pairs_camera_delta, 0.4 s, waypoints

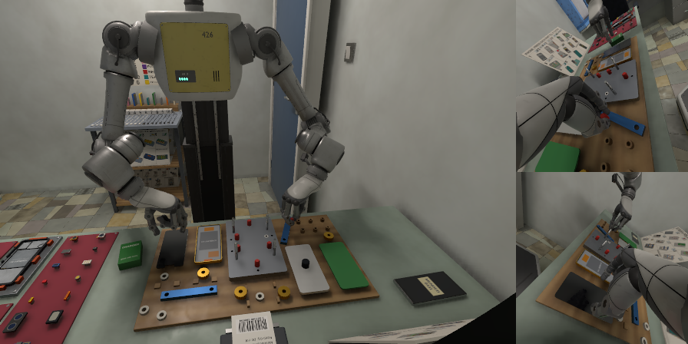R -248 160 713, 1 89 45, 100 -5 8, 33, tips 13 16 134, 16 85 136, 6 47 80, -11 43 71. L 106 146 791, -5 91 42, 78 -22 59, 5, tips 17 -40 133, 26 -61 135, 6 -60 134, -11 -46 61. Base. Camera 544, 1 -89 -45

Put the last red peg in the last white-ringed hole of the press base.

R: position x=+0 y=+0 z=+0 grip=-1 thumb thumb_x=+0 thumb_y=+0 thumb_z=+0 index index_x=+0 index_y=-1 index_z=-1 middle middle_x=+0 middle_y=+0 middle_z=+0 ring ring_x=+0 ring_y=+0 ring_z=+0 | L: position x=-71 y=+13 z=-34 rotation rx=-0.2 ry=+0.0 rz=+0.0 grip=-5 thumb thumb_x=+0 thumb_y=-11 thumb_z=-4 index index_x=-1 index_y=+6 index_z=-3 middle middle_x=+0 middle_y=+5 middle_z=-3 ring ring_x=+0 ring_y=+0 ring_z=+0 | base forward=+0 left=+0 turn_left=+0.0
